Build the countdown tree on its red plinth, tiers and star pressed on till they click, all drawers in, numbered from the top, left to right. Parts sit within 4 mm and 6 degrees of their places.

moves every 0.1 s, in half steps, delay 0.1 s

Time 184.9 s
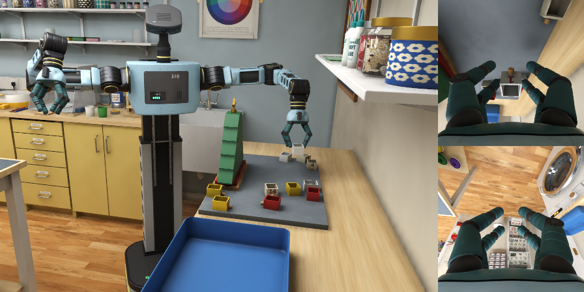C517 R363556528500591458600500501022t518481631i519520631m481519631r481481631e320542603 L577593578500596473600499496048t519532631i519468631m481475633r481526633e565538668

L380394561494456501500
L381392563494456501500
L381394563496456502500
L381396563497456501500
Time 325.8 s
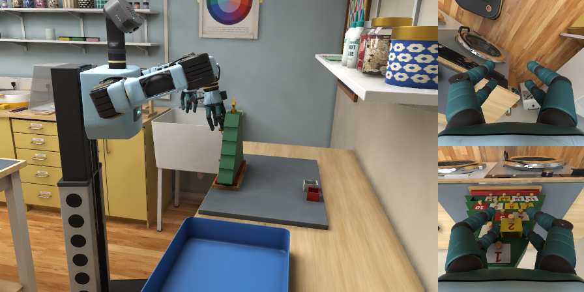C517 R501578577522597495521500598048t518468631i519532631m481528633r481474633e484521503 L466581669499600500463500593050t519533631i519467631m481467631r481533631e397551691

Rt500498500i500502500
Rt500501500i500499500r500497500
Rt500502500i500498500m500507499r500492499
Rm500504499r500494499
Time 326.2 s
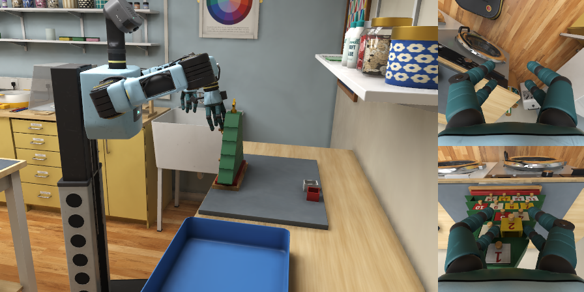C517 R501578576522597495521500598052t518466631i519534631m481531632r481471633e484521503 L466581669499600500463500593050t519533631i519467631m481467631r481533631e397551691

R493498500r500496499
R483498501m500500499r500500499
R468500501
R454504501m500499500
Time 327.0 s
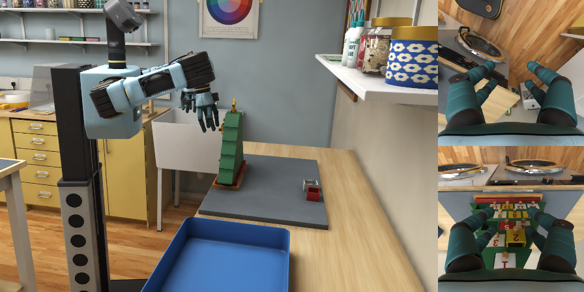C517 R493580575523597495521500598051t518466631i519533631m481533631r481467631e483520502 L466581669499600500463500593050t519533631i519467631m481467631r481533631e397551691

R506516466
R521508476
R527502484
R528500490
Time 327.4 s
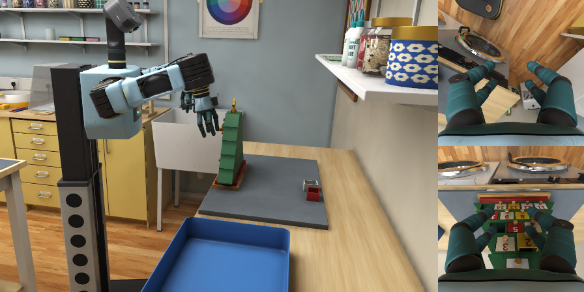C517 R495583570525597495521500598051t518466631i519533631m481533631r481467631e483521497 L466581669499600500463500593050t519533631i519467631m481467631r481533631e397551691

R522498493
R514498493
R508498496
hold
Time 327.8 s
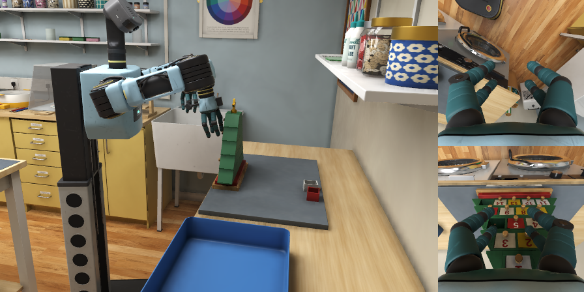C517 R498583569525597495521500598051t518466631i519533631m481533631r481467631e483522495 L466581669499600500463500593050t519533631i519467631m481467631r481533631e397551691

hold
hold
R491500499
R483500501
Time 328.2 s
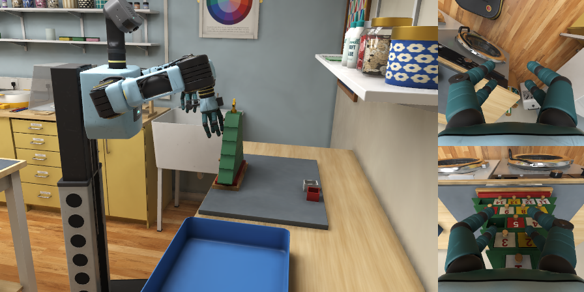C517 R499583569525597495521500598051t518466631i519533631m481533631r481467631e483522495 L466581669499600500463500593050t519533631i519467631m481467631r481533631e397551691

R471500504
R463498504
R462498506
R469498503
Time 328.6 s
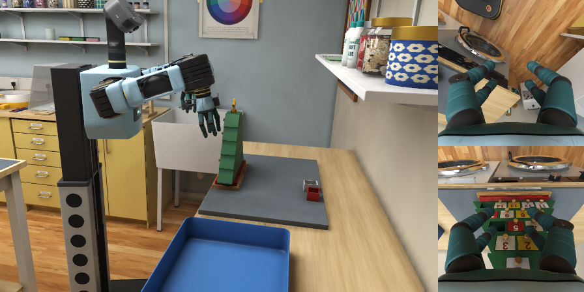C517 R495583570525597495521500598051t518466631i519533631m481533631r481467631e483522496 L466581669499600500463500593050t519533631i519467631m481467631r481533631e397551691

R477500502
hold
hold
hold
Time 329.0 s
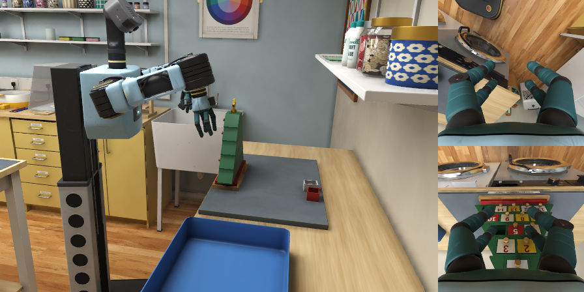C517 R491583570525597495521500598051t518466631i519533631m481533631r481467631e483521497 L466581669499600500463500593050t519533631i519467631m481467631r481533631e397551691

hold
B500498504
B499493514
B498486529
B498479544
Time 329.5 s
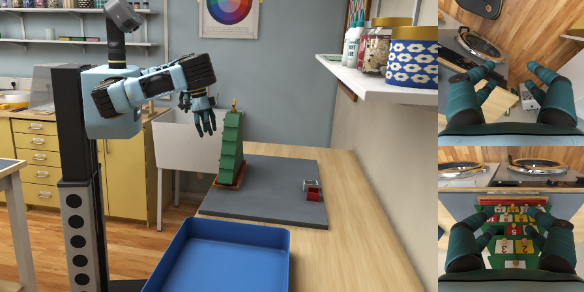C517 R491583571525597495518500598051t518466631i519533631m481533631r481467631e484521497 L463582669499600500461500592050t519533631i519467631m481467631r481533631e395551690

B498473557
B498469567
B497466573
B497464576
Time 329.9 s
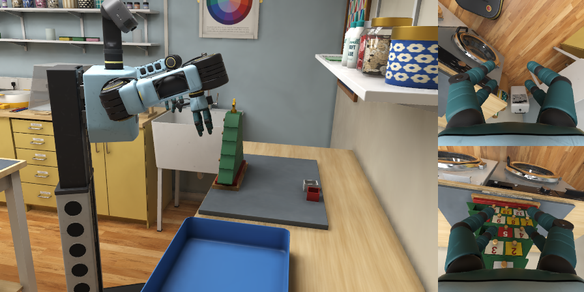C517 R489583575525597500502500600051t518466631i519533631m481533631r481467631e493521501 L445581667500600500446500584050t519533631i519467631m481467631r481533631e376551678

B497464576
B498466571
B498470563
B498476552
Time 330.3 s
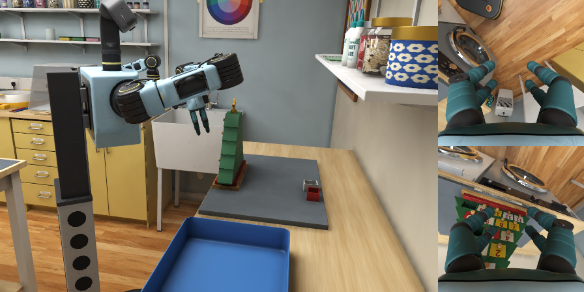C517 R485582579525597505481500598051t518466631i519533631m481533631r481467631e505521508 L422581660500600500430500571050t519533631i519467631m481467631r481533631e353551656

B498482539
B499489523
hold
hold
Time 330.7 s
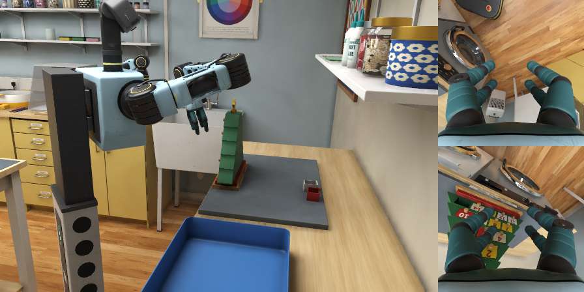C517 R483583581524597507471500596051t518466631i519533631m481533631r481467631e511521514 L413581655500600500423500564050t519533631i519467631m481467631r481533631e342551642

hold
hold
hold
hold
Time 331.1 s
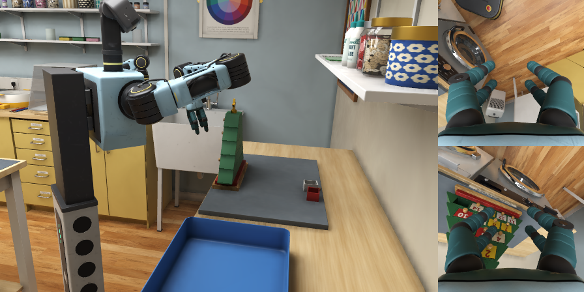C517 R483583582524597507471500596051t518466631i519533631m481533631r481467631e511521514 L413581656500600500423500564050t519533631i519467631m481467631r481533631e342551642

hold
hold
R509492508499506502500t500498500i500502500m500502500r500498500
R523484520499514504500
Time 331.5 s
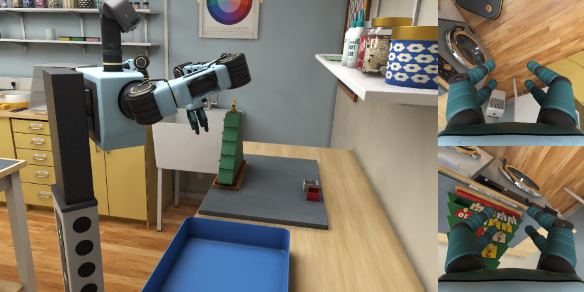C517 R483583582524597507471500596051t518466631i519533631m481533631r481467631e511521514 L413581656499600500423500564050t519533631i519467631m481467631r481533631e342551642

R546468543499530509500r500498500
R570454561500544514500
R595444573499558519500
R617442573502568523500
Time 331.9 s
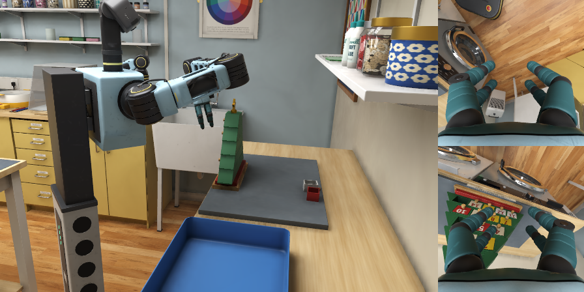C517 R490578589519598502488500599054t518465631i519535631m481535631r481465631e510522516 L413581656499600500423500564050t519533631i519467631m481467631r481533631e342551642

R636450559503576524500e482506538
R649460537507580526500e487510530
R657478506511580524500
R660496480513580523500
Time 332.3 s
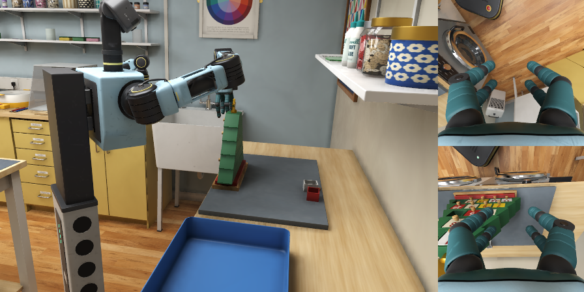C517 R511570599505600498529501596054t518465631i519535631m481535631r481465631e507523523 L413581656499600500423500564050t519533631i519467631m481467631r481533631e342551642

R656516453516580520500
R650534434517580518500
R639552417518576517500e541538428
R628566405519574515500e541538410
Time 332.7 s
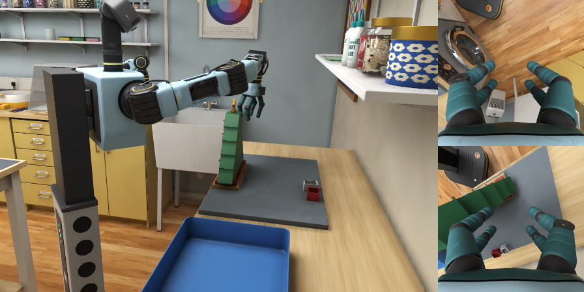C517 R536573592492600506567501574054t518465631i519535631m481535631r481465631e510528520 L413581656500600500423500564050t519533631i519467631m481467631r481533631e342551642

R617576397520570513500
R608580392519566511500
R602582387521562509500
R599580384520560506500
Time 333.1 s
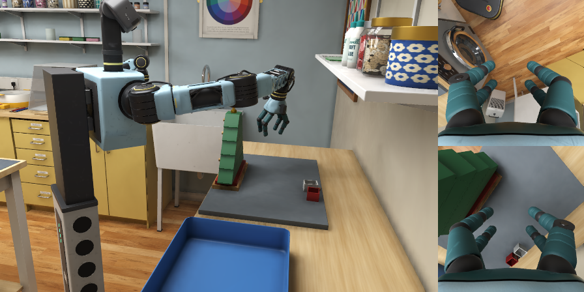C517 R555585577490597520590501543054t518465631i519535631m481535631r481465631e517534505 L413581656500600500423500564050t519533631i519467631m481467631r481533631e342551642

R601576382519558503500
R600570379519556503500e503540413
R599564381519554501500e497532426
R596558386519550501500
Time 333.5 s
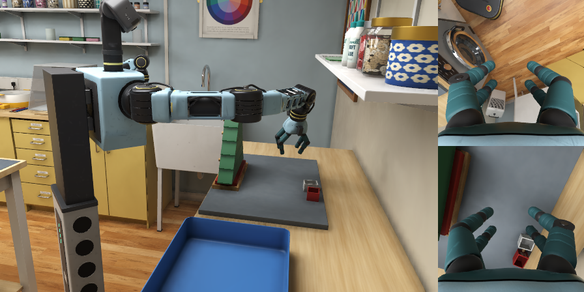C517 R571597559495594533599501512054t518465631i519535631m481535631r481465631e519542489 L413581656500600500423500564050t519533631i519467631m481467631r481533631e342551642

R582556403516542498500
R564552422511534498500
R539544452507522497500
R519532475
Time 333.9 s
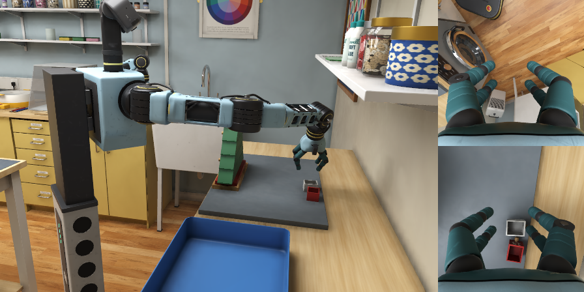C517 R585606544504591541599501489054t518465631i519535631m481535631r481465631e518547481 L413581655499600500423500564050t519533631i519467631m481467631r481533631e342551642

R507520490
hold
hold
hold
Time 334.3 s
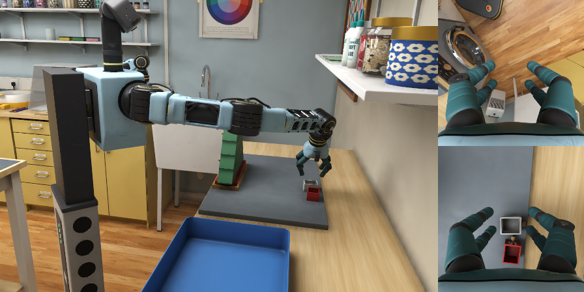C517 R587609542506591542599500486054t518465631i519535631m481535631r481465631e518549480 L413581656499600500423500564050t519533631i519467631m481467631r481533631e342551642

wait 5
R497498501
hold
hold
hold
R497506498
R496516499
R496532499500502500500
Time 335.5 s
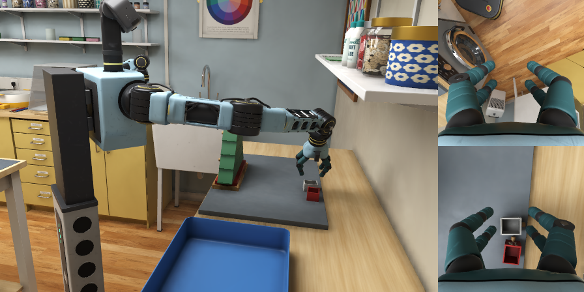C517 R586609543506591542599500486054t518465631i519535631m481535631r481465631e518549480 L413581656499600500423500564050t519533631i519467631m481467631r481533631e342551642

R497542501
R498544499
R498536499
hold
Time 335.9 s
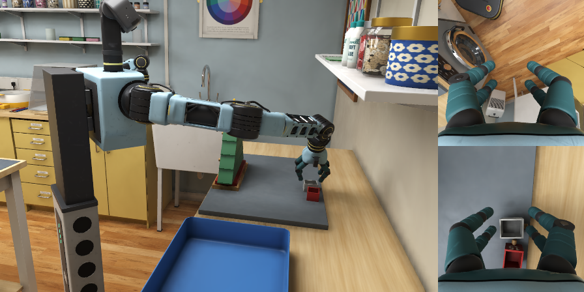C517 R586615543506591542599500485054t518465631i519535631m481535631r481465631e518552481 L413581656499600500423500564050t519533631i519467631m481467631r481533631e342551642

hold
hold
R497500498
hold
hold
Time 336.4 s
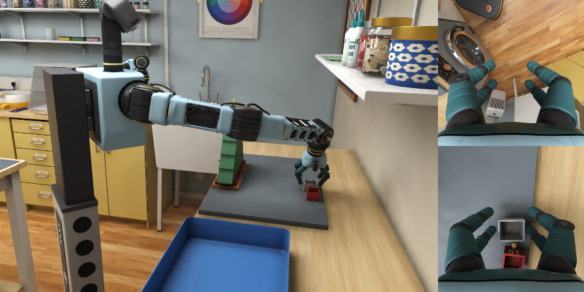C517 R586618543506591542599500485054t518465631i519535631m481535631r481465631e518553482 L413581656499600500423500564050t519533631i519467631m481467631r481533631e342551642

Rm500489500r500511500
R498498499
hold
Rm500490499r500510499
Rm500487498r500513498
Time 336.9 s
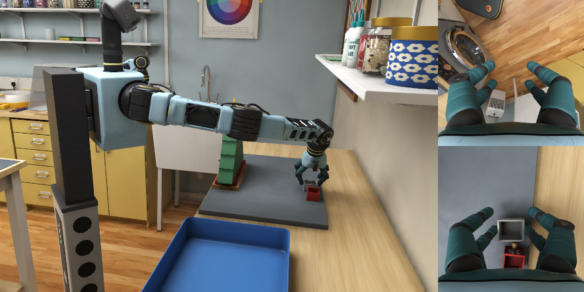C517 R586618543506591542599500485054t518465631i519535631m481530632r481470632e518553482 L413581656499600500423500564050t519533631i519467631m481467631r481533631e342551642

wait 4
R498490499
R497476498
R494456498500498500500
R484440502500496500500e499470480
R461436505500488500500e499466468
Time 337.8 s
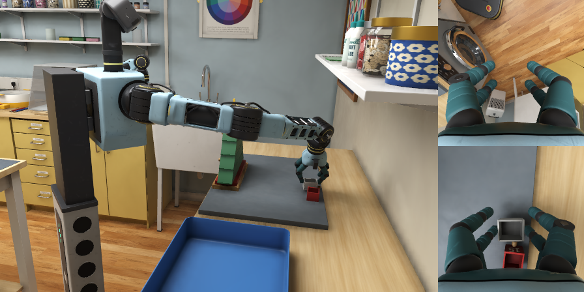C517 R586615543506591542599500485054t518465631i519535631m481530632r481470632e518552481 L413581656499600500423500564050t519533631i519467631m481467631r481533631e342551642

R433438510500478500500
R395452517502464501500
R367466522502456501500
R352480524501450503500
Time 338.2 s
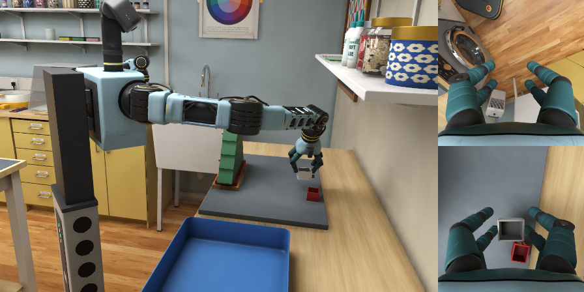C517 R578606544503591542600499495054t518465631i519535631m481530632r481470632e517547473 L413581656499600500423500564050t519533631i519467631m481467631r481533631e342551642

R351488525501450503500
R370500522501456503500
R397512518501464503500
R435520512501476503500
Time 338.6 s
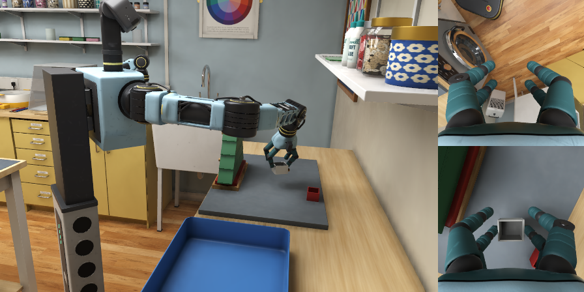C517 R555603548492591541598499521054t518465631i519535631m481530632r481470632e514546464 L413581655499600500423500564050t519533631i519467631m481467631r481533631e342551642

R463522504e500500500
hold
hold
hold
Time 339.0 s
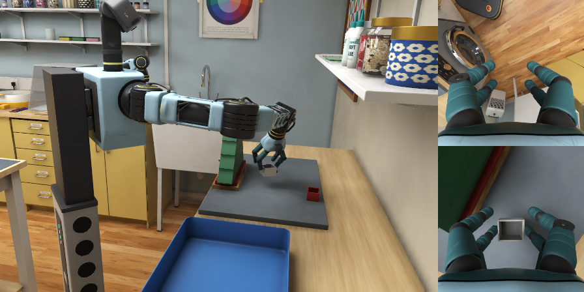C517 R546606550487591540595500531054t518465631i519535631m481530632r481470632e513546463 L413581656499600500423500564050t519533631i519467631m481467631r481533631e342551642

R498500499
hold
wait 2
R499508497
R499518497498500499500
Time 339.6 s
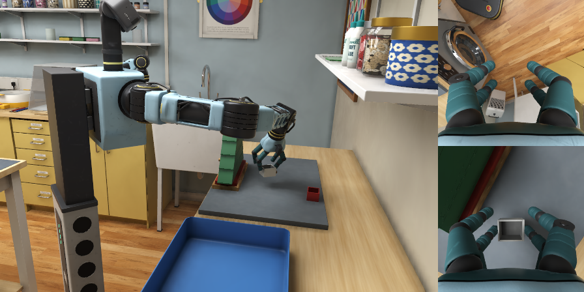C517 R546607550487590541595500531054t518465631i519535631m481530632r481470632e513546463 L413581656499600500423500564050t519533631i519467631m481467631r481533631e342551642

R499534497
R499546497499498497500
R498550496499498497500
R498546496499500497500
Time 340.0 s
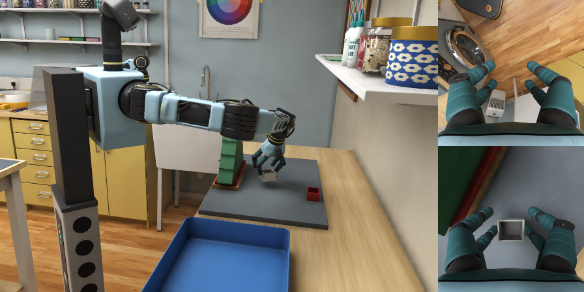C517 R546612550487591540595500531054t518465631i519535631m481530632r481470632e513548464 L413581656499600500423500564050t519533631i519467631m481467631r481533631e342551642

R498534496
R499520497
R498510499
hold
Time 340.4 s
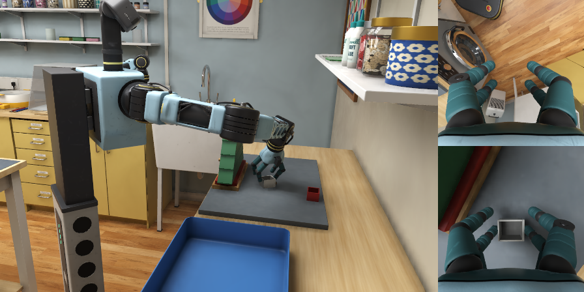C517 R546618550488591540595499531054t518465631i519535631m481530632r481470632e513550464 L413581656499600500423500564050t519533631i519467631m481467631r481533631e342551642

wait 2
Rm500491499r500509499
Rm500497500r500503500
Rt500499500i500501500m500501500r500499500
Rt500496500i500504500m500503500r500497500
Rt500499500i500501500r500497500
hold
R499496497m500505499r500494499
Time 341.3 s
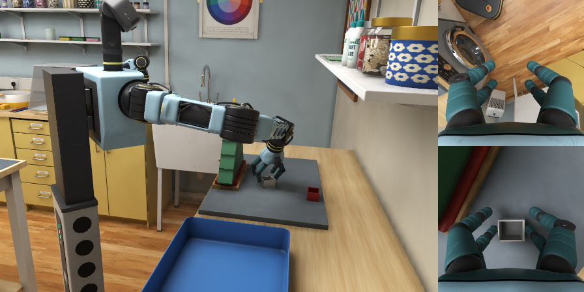C517 R546618550488591539595499531058t518462631i519537631m481533632r481468632e513550465 L413581656499600500423500564050t519533631i519467631m481467631r481533631e342551642

R499488497r500495499
R499476497
R498458499m500501499r500499499
R498444499
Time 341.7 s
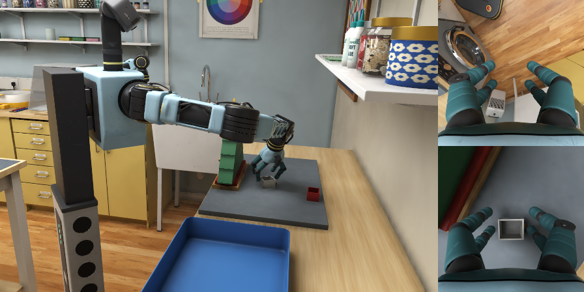C517 R546616549488591540595499531057t518463631i519536631m481537631r481463631e513550464 L413581656499600500423500564050t519533631i519467631m481467631r481533631e342551642

R498442499
R498454499
R498470499
hold
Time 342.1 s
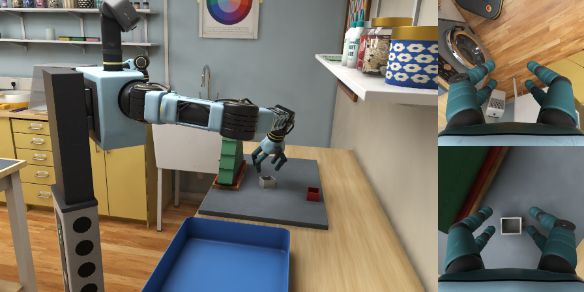C517 R546608549488591540595499531057t518463631i519536631m481536631r481463631e513547463 L413581656499600500423500564050t519533631i519467631m481467631r481533631e342551642

hold
hold
hold
R501500498496508499500t500504500i500494500m500494500r500506500
R503500499492520497500t500515498i500477496m500477496r500523496
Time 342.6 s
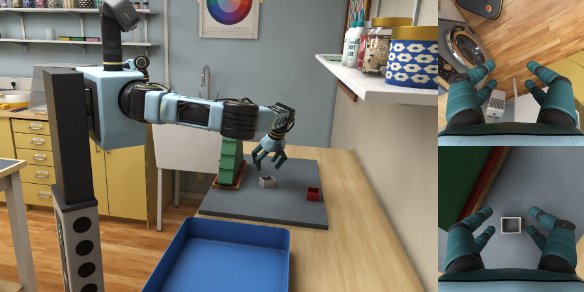C517 R546607550488591540595499531057t518463631i519536631m481536631r481463631e513547463 L413581656499600500423500564050t519533631i519467631m481467631r481533631e342551642

R506498499483542496500t500506499i500491499m500491499r500509499e506482509
R509498501475562498500t500519495i500474492m500474492r500527492
R513498502467582499500t500495501i500509502m500509502r500491502
R516498501462594503500
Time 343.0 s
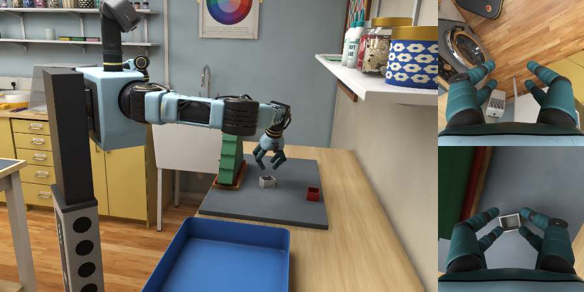C517 R548607549497595532600500508023t518478629i519517628m481517628r481483628e514545464 L413581655499600500423500564050t519533631i519467631m481467631r481533631e342551642

R519498501458600508500
R522500500458602513500
R523498501461604519500
R523500501463604523500e515494597
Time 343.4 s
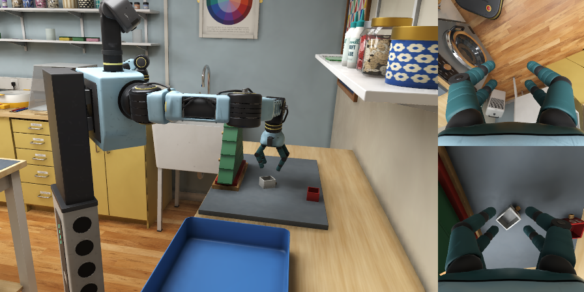C517 R551607549503600509589501455046t518468631i519531631m481531631r481469631e517542473 L413581656499600500423500564050t519533631i519467631m481467631r481533631e342551642

R522502500469600528500e509498590
R520506499474594528500
R516514498481578525500
R513520499487560520500
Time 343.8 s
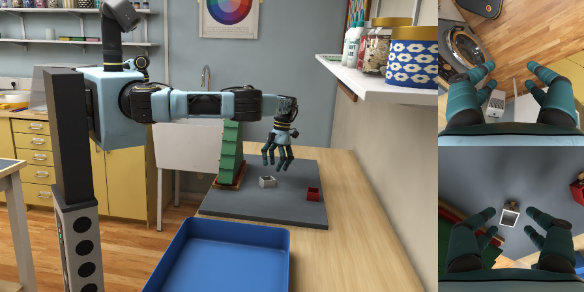C517 R555608549488599494552501415047t518468631i519532631m481532631r481468631e519542488 L413581656499600500423500564050t519533631i519467631m481467631r481533631e342551642

R508524498494538513500
R504524498
R499516497499508502500
hold
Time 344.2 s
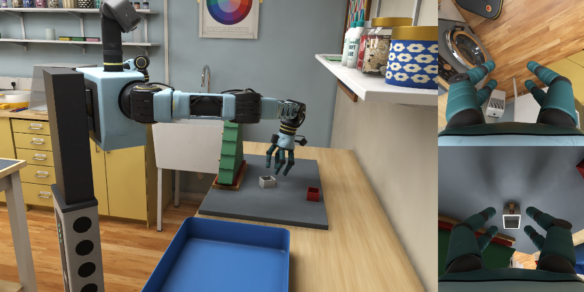C517 R556612549479597493532500405047t518468631i519532631m481532631r481468631e519545495 L413581656499600500423500564050t519533631i519467631m481467631r481533631e342551642

hold
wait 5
R499508497
R501518496502500501500
R501534496
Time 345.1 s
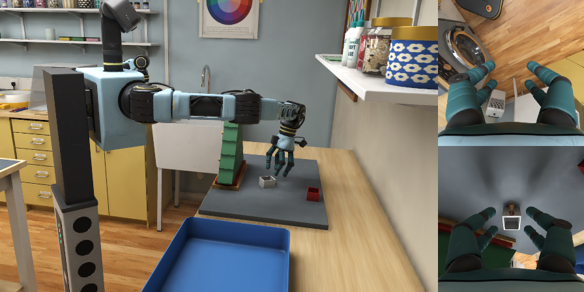C517 R556613549479597493532500405047t518468631i519532631m481532631r481468631e519546495 L413581656499600500423500564050t519533631i519467631m481467631r481533631e342551642

R501544496
R499544497500502500500
R499536497
R499522497
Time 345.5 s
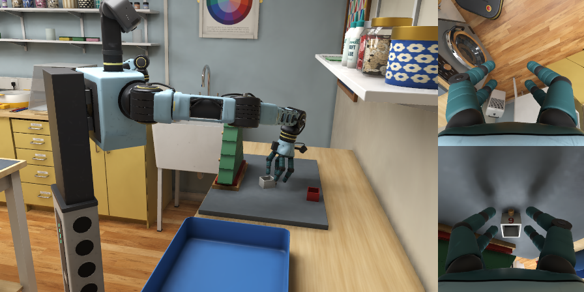C517 R556619549478597493531501405047t518468631i519532631m481532631r481468631e518549496 L413581656499600500423500564050t519533631i519467631m481467631r481533631e342551642

hold
hold
R498500499
hold
hold
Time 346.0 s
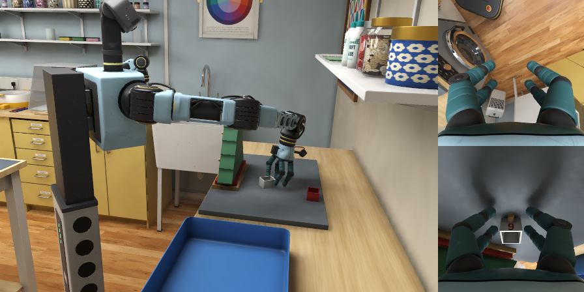C517 R557622549478597493531500405047t518468631i519532631m481532631r481468631e518550497 L413581656499600500423500564050t519533631i519467631m481467631r481533631e342551642

Rm500488500r500512500
hold
hold
Rm500490499r500511499
Rm500487498r500514498
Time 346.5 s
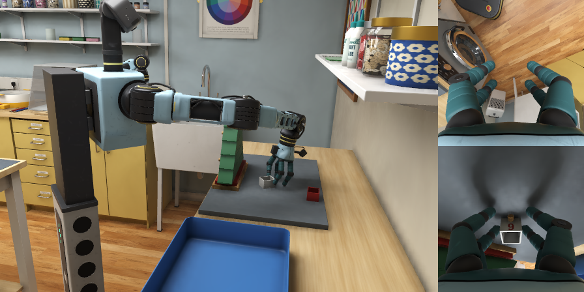C517 R557621549478597493531500405047t518468631i519532631m481526633r481474633e518550497 L413581656499600500423500564050t519533631i519467631m481467631r481533631e342551642

hold
Rm500487497
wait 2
R498492496
R498478496
R494456494500496500500
R489434491500492500500e503464481
R472416477501478498500
